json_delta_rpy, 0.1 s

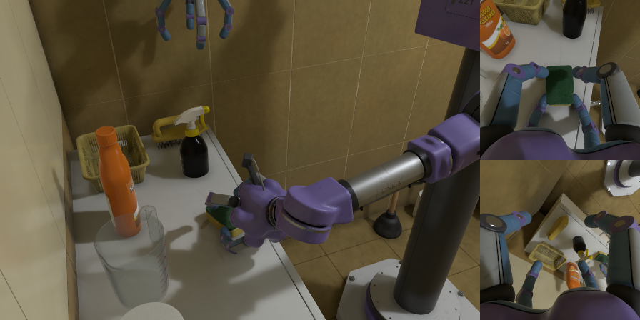R 508 -561 304, 7 -3 -100, 39 92 0, 140, tips 0 -84 179, 75 0 179, 0 75 179, -75 0 179. L 687 -168 45, -1 -82 -57, -72 -39 57, 70, tips 0 45 179, 45 0 179, 0 -44 179, -44 0 178. Camera 1081 394 674, -49 -65 -58, -79 61 -2

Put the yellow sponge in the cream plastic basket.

{"right": {"position": {"x": 18.8, "y": -4.5, "z": -1.0}, "rotation": {"roll": -0.8, "pitch": -3.6, "yaw": 0.9}, "grip": 0.62, "thumb": {"thumb_x": 0.0, "thumb_y": 2.7, "thumb_z": 0.0}, "index": {"index_x": -3.9, "index_y": 0.0, "index_z": 0.0}, "middle": {"middle_x": 0.0, "middle_y": -3.8, "middle_z": 0.0}, "ring": {"ring_x": 3.9, "ring_y": 0.0, "ring_z": 0.0}}, "left": {"position": {"x": 10.0, "y": -3.1, "z": -0.8}, "rotation": {"roll": 0.1, "pitch": 0.4, "yaw": 2.5}, "grip": 0.34, "ring": {"ring_x": -0.6, "ring_y": -0.5, "ring_z": 1.1}}}
